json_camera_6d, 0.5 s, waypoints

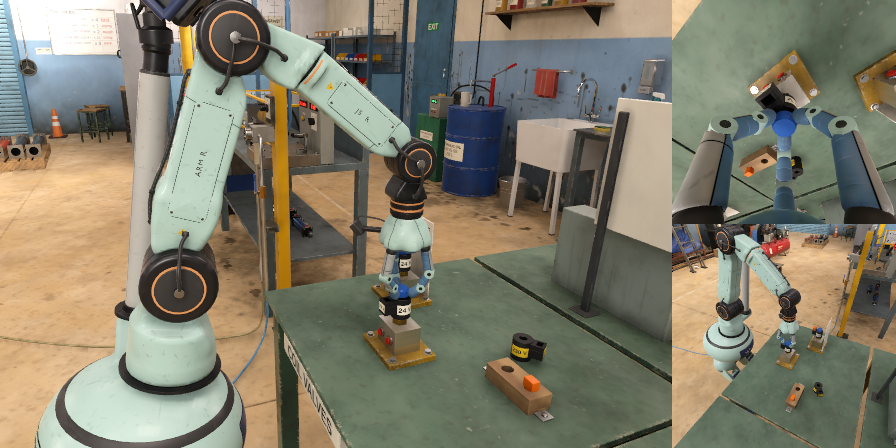R 125 123 937, -1 94 34, 70 -23 67, 22, tips 0 -19 146, 17 10 146, -16 10 146. Base. Camera 1410, 1 -94 -33
{"arm": {"position": [0.125, 0.123, 0.937], "rotation": [-0.712, -0.242, 0.659, 0.702, -0.232, 0.673], "gripper": 0.022, "thumb": [0.000, -0.019, 0.146], "index": [0.017, 0.010, 0.146], "middle": [-0.016, 0.010, 0.146]}, "base": [0.000, 0.000, 0.000]}

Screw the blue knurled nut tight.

{"arm": {"position": [0.125, 0.123, 0.937], "rotation": [0.379, -0.305, 0.874, 0.925, 0.134, -0.355], "gripper": 0.008, "thumb": [0.000, -0.008, 0.141], "index": [0.002, 0.002, 0.139], "middle": [-0.001, 0.000, 0.138]}, "base": [0.000, 0.000, 0.001]}
